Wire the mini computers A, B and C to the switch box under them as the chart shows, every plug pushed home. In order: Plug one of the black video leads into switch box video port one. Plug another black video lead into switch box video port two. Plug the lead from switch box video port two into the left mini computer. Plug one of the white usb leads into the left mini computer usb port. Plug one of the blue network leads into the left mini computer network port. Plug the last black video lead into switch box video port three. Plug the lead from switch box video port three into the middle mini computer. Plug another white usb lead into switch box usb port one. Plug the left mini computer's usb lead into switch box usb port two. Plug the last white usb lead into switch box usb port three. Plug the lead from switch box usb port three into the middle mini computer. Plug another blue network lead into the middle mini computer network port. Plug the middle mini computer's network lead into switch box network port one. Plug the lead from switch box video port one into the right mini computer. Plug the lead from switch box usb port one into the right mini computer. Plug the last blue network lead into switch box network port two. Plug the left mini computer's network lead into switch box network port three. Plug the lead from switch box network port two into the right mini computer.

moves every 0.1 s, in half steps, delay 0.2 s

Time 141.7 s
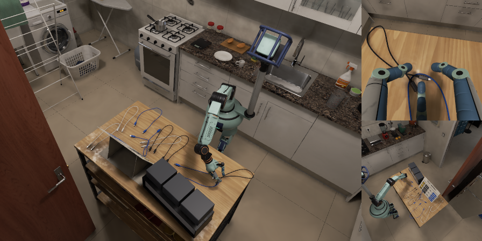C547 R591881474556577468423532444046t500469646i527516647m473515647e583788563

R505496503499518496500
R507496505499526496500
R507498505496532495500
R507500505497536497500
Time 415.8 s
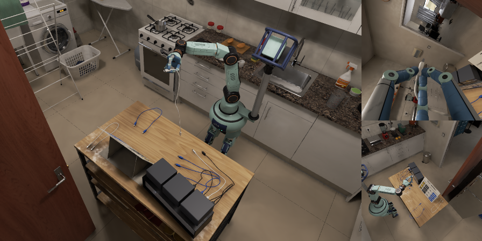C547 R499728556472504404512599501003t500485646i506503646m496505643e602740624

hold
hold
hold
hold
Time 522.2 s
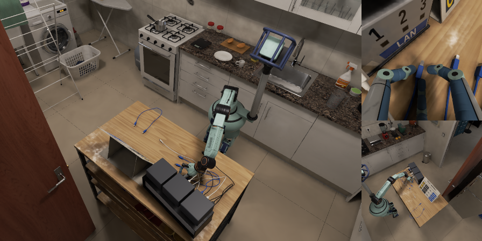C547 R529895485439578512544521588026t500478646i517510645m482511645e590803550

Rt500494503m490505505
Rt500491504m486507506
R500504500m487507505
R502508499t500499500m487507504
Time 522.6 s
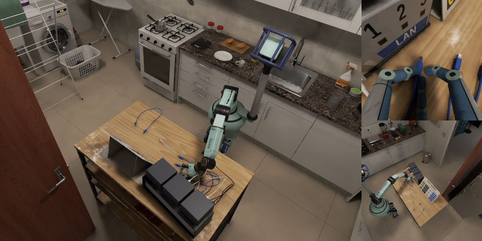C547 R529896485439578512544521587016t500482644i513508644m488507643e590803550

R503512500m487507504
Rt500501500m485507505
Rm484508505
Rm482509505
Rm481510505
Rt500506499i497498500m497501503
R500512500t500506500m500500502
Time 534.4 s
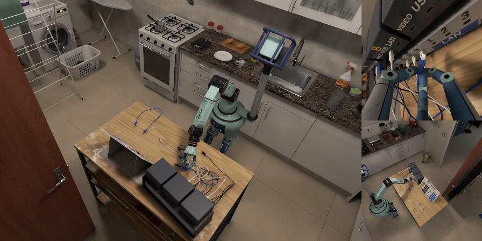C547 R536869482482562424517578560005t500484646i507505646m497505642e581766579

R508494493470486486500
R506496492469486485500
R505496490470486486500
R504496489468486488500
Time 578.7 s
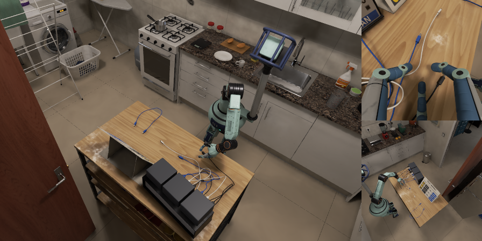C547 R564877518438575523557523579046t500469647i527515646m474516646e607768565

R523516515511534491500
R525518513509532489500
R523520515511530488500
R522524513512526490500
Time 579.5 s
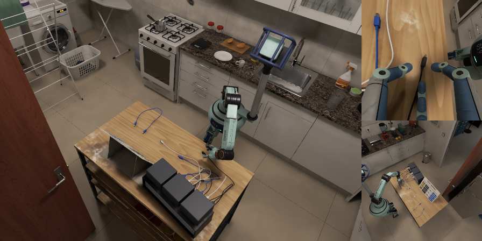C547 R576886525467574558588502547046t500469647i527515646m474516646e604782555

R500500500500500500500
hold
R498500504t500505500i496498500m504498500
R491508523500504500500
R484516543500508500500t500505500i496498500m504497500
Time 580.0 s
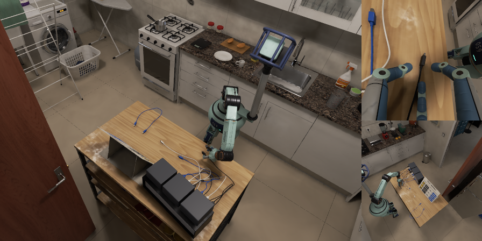C547 R577887526468574559589501546046t500469647i527515646m474516646e604784554

R483522541t500504500i496498500m504497500
R488524529499504498500t500504499i496497499m504497499
R495520515t500510496i487493495m512493495
R498516504t500504499i496498499m504498499
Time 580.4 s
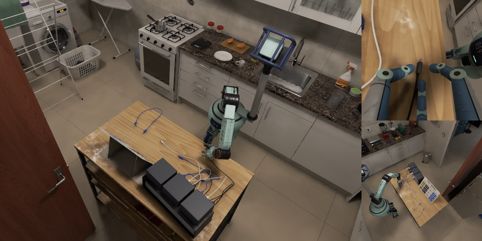C547 R574890533470574560590501543035t500476647i522513646m478513646e602782556

R500518500t500497502i502501502m498501502
R500518500i506503503
R500512500t500496501
Rt500499500m492503503
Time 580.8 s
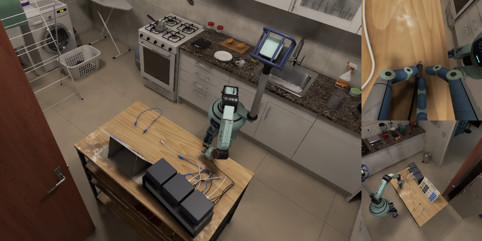C547 R573894535471574560591501542022t500480646i516510645m484509645e601783555

Rm490503503
Rm488504504
Rt500505500i495497500m496500504
R497508503m498499503
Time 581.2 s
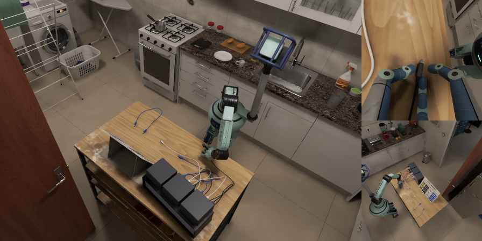C547 R573895534472575560591501542025t500477647i520511647m488509644e600784555

R497512503t500505500i495497500m499498503
R497512503t500505500i495497500m499498502
R498512504t500501500i495497500m494500503
R498512504i495497500
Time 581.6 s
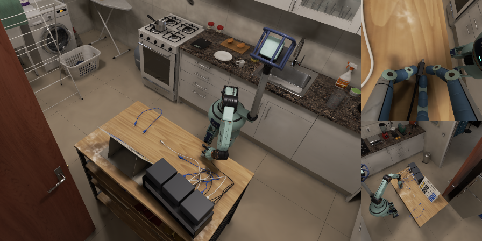C547 R573896534472575560591501542015t500482647i515509647m493508644e600784555

R498514504i495497499
Ri495497500m491501503
Rt500505498i494497497m498497501
Rt500515493i483490488m509490493
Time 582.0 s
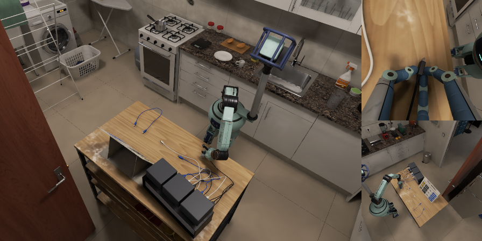C547 R574896534472575560591501542010t500482647i510506647m495507644e600785554

Rt500523488i474485479m518485485
R498512504503500500500t500525486i473484476m520484482
Ri473485477m518485483
Rm518485484
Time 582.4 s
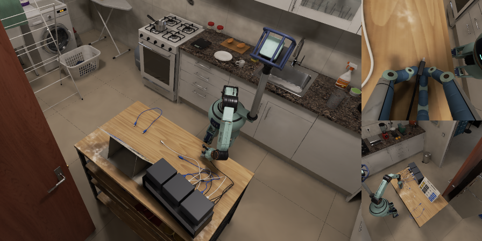C547 R573897534471575560591502542005t500484646i508504646m498506642e600785554

hold
R501504504
R501494504
R501472504
R500456503t500521488i476486480m516486486
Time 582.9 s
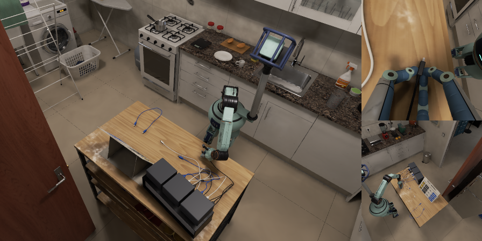C547 R573897534471574560591501542005t500484646i507504646m498506642e600785554

R500468500t500517491i481489486m511489491
hold
hold
hold
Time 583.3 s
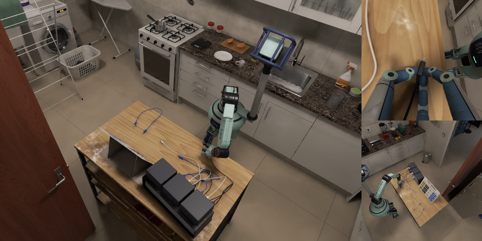C547 R573890535471574560591501542005t500484646i507504646m498506642e601781557

R496476498496500501500
R492454494489498502500
R488448489477492501500
R483454483470486499500
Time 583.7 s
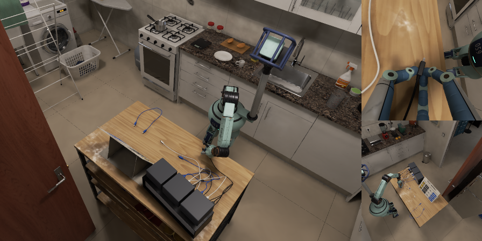C547 R573887534471576558591502542005t500484646i507504646m497506642e601779558

R482460482469482498500
R482468482469480498500
R482472479467480499500
R482474479467480499500
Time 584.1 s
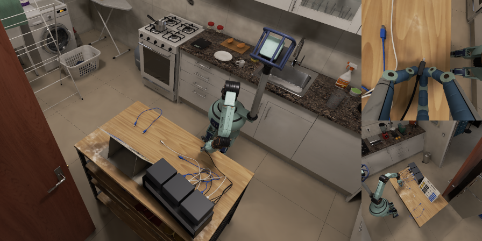C547 R569878530466586538586511550005t500484646i507504646m497506642e602766568

R480478480469478500500t500519490i478487483m514488489
R479480481470478499500t500522488i475486480m516486486
R479482479469478498500t500519490i478487483m514488489
R477482480467480499500t500521488i476486480m516486486
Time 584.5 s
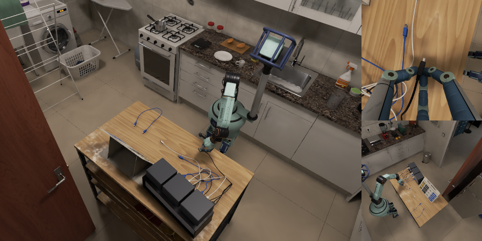C547 R564873525463592511577524559005t500484646i507504646m497506642e602757579

R477484480467480499500t500524486i473485477m519485483
R476484478469478498500
R475486477469478498500
R475488477469480500500
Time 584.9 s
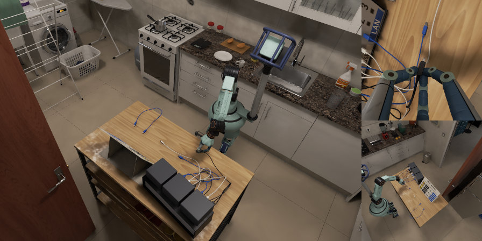C547 R560870519465592483568537563005t500484646i507504646m498506642e601751588

R475488477469480500500
R474488475469478500500t500521488i476486480m516486486
R471490475469478500500t500523486i473485477m518485483
R471492475469480503500
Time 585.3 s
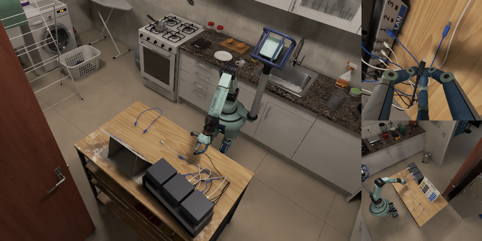C547 R554867513471586457558551563005t500484646i507504646m498506642e598749593

R469492474467480505500
R468492472467482507500t500523487
R469496474468482506500
R468496472468482506500
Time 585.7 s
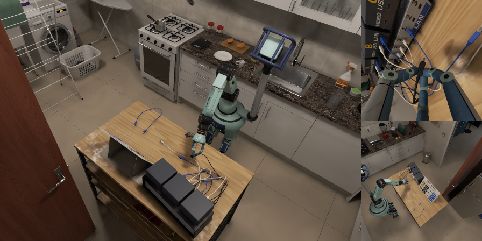C547 R548865507477572435548567557004t500484646i507504646m498506642e593751593

R468498472466482506500
R470498471466482506500
R471500472467482505500
R470500471467482505500
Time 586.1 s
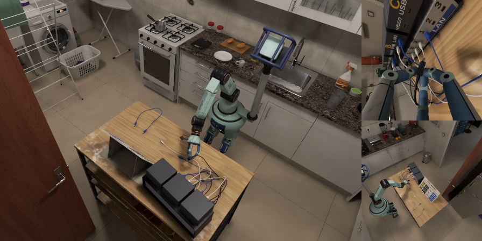C547 R542864500485553417537581545004t500484646i507504646m498506642e584757589

R470502471466482506500
R468502469467482507500
R467504471467484507500
R467506471467484507500
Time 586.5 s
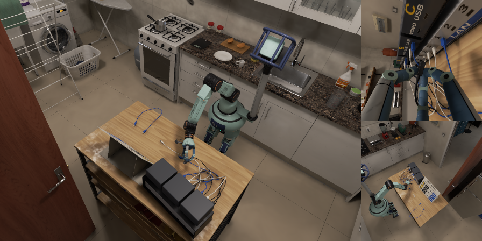C547 R536863492495531405529592528004t500484646i507504646m498506642e573767584

R467508468468486509500
R467508468472488511500
R470510471479492510500
R474510475488496508500
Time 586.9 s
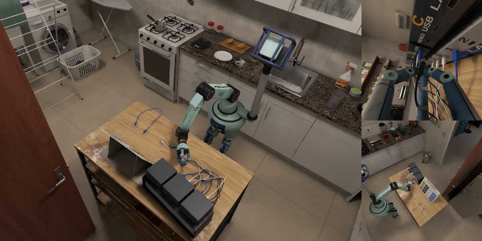C547 R529864485505508400521597509004t500484646i507504646m498506642e562783579

R485506486t500521488i476486480m516486486
Rt500519490i478487483m513488489
R500500500t500517492i481489486m511489491
hold
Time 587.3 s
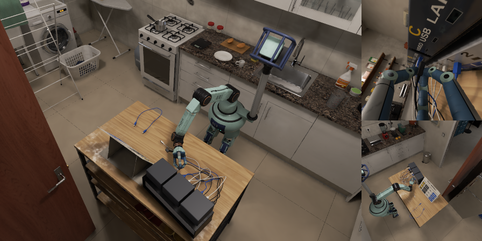C547 R524865481508501400516599502005t500484646i507504646m498506642e557793576

R499500498497502500500
R494502487496502495500
R486504475496504493500
R485504476
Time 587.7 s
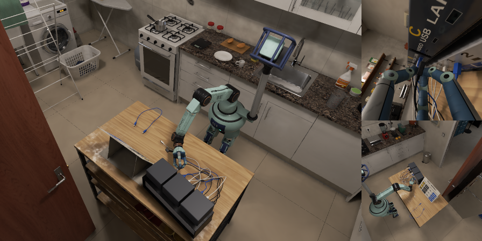C547 R524865480507500400516599501005t500484647i507504646m497506642e557793576

R488502486
R491500492
R492500494
R495502494
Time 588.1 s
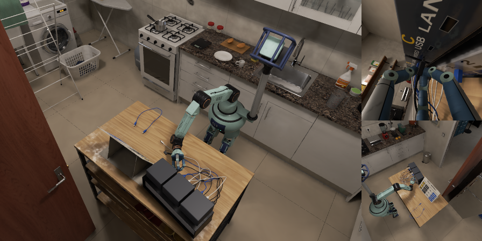C547 R521865476506498400519598500005t500484647i507504646m497506642e557797574

R495502494
Rt500520489i478488483m514488488
Rt500522487i476486480m516486486
R496500498t500524485i473485477m519485483
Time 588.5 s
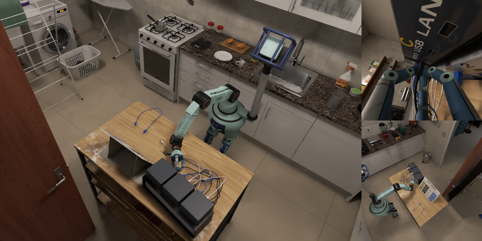C547 R520866475506498400519598499005t500484647i507504646m497506642e557798574

Rt500524486
hold
R495500494
R492500491
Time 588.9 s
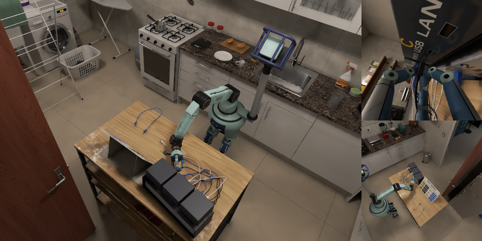C547 R520865475506498400519598499004t500485646i507504646m498506642e557798574

R491502489
R490502488
R488500486t500523487
R485500486
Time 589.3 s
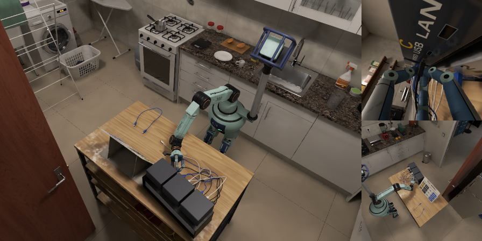C547 R520866475506498400519598499004t500485646i507504645m497506642e556799574

R491502489
Ri474484478
hold
hold
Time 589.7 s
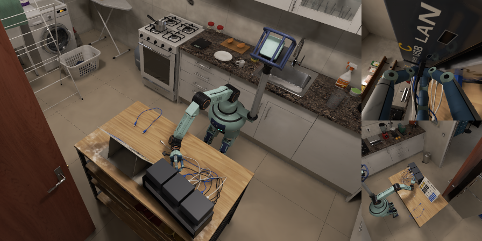C547 R519865474506498400519598499004t500485646i507505645m497506642e556800574

R493502492t500512494i486491490m510492493
R493500495t500499500i499500500m501500500
R496500498t500498500i502501500m498501500
R497500500t500496500i503502500m497501500
R501500502t500490500i512506500m489504501
R504500505t500483500i516509500m481507503
R505500506t500489500i515508500m481507503
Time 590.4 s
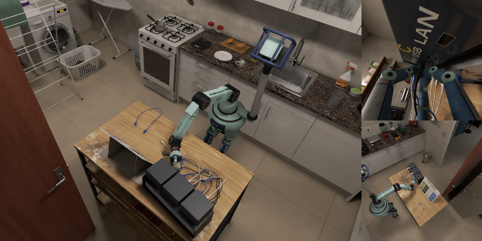C547 R518865474506498400519598500010t500481646i509506646m495508643e556799574

R503498510t500497500i509505500
R502496524m494502501
R503496537501500502500
R501496538505498509500
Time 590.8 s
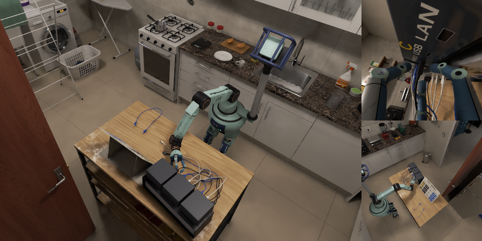C547 R519865475505498400519598500044t500468646i525515646m476515646e556798574

R499494535512498516500
R497494534518498524500
R499492535522496529500
R499490533523496530500
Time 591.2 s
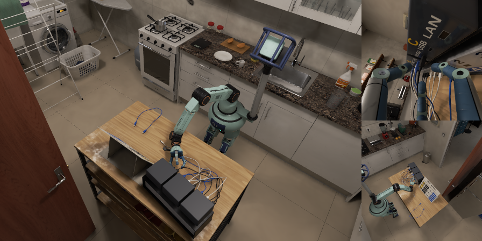C547 R519864483506503400513599504045t500469646i526516646m474516646e556792578

R499490527525496529500
R501488523525496529500
R500486518523496530500
R500486516523496530500
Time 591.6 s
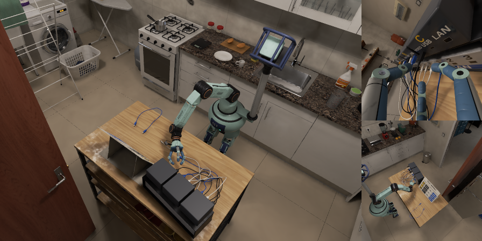C547 R519863490506521402491597520045t500469646i526516646m474516646e559782584

R501484510523496530500
R502484506522496529500
R503484503525496529500
R503482500525496529500
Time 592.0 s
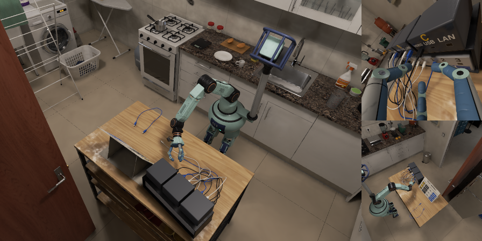C547 R519861494502538408469588536045t500469646i526516646m474516646e564772587

R502482499523496530500
R503482497523496530500
R505482493522496529500
R506480492522496529500
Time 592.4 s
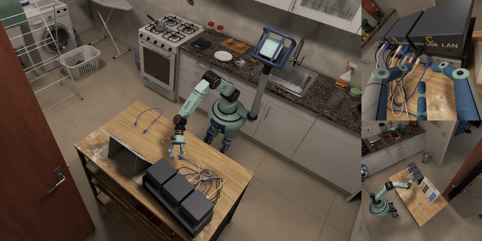C547 R519857495495553416449572548045t500469646i526516646m474516646e571765589

R505482490525496529500
R505484490523498527500
R505484490521498527500
R506484492519498526500
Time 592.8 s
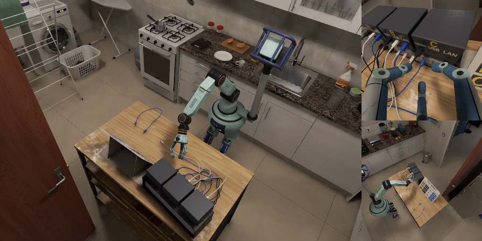C547 R520854493485565425434549556045t500469646i526516646m474516646e578760589

R506488492517498520500
R503492495510498512500
hold
hold
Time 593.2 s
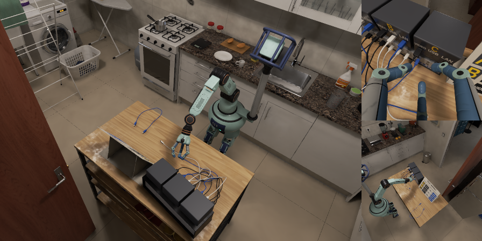C547 R521850492474571434426528560045t500469646i526516646m474516646e583757589

hold
hold
hold
R495492512498506501500
R491486523498514501500
